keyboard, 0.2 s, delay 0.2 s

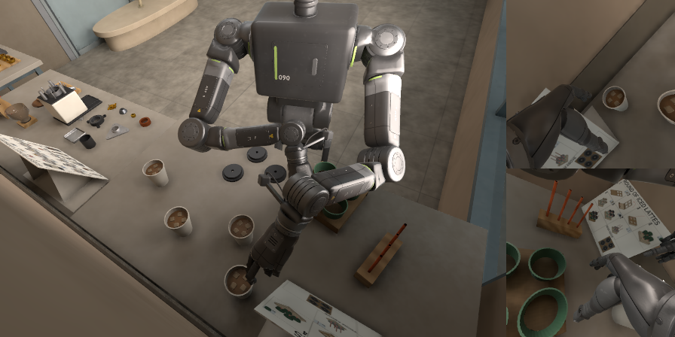R 105 722 448, 0 100 0, 23 0 -97, 96, tips 15 -9 124, 24 103 125, 7 103 125, -10 40 66, -21 39 59. L -20 648 229, 1 100 1, 73 -1 69, 96, tips 15 9 124, 24 -103 125, 6 -103 126, -10 -41 66, -21 -39 59. Base. Camera 847, -7 78 62, 100 9 0

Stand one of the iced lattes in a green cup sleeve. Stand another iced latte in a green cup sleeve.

R> a49 s4 L> a27 f30 s3
